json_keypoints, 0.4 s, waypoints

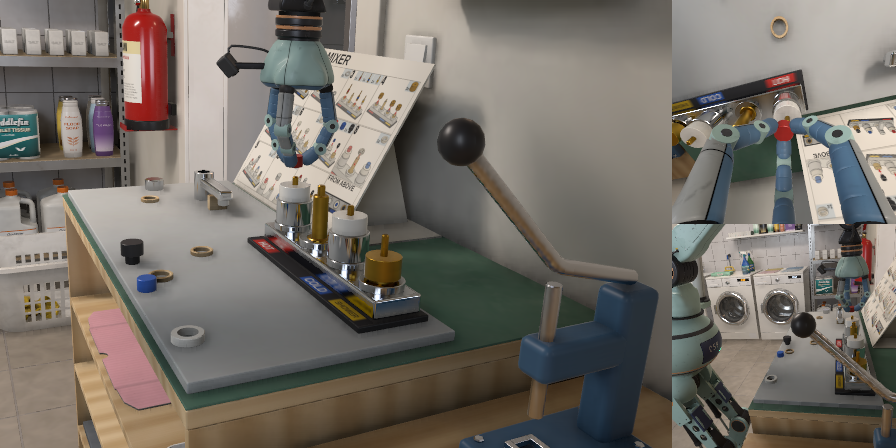R 590 -28 144, 0 0 -100, 66 75 0, 16, tips 0 -16 145, 14 8 146, -13 8 146. Base. Camera 239 -889 325, 42 86 -28, 91 -42 5
{"arm": {"points": [589.3, -27.2, 264.1, 578.1, -41.2, 144.1, 601.7, -14.3, 144.1], "thumb": [0.0, -16.4, 145.4], "index": [13.8, 7.8, 145.7], "middle": [-13.4, 7.6, 145.5]}, "base": [0.0, 0.0, 0.000]}

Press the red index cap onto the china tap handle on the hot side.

{"arm": {"points": [592.8, -23.4, 260.0, 586.8, -31.4, 140.0, 600.6, -15.7, 140.1], "thumb": [0.0, -2.4, 138.2], "index": [-5.3, -2.6, 134.3], "middle": [3.8, -3.1, 134.5]}}
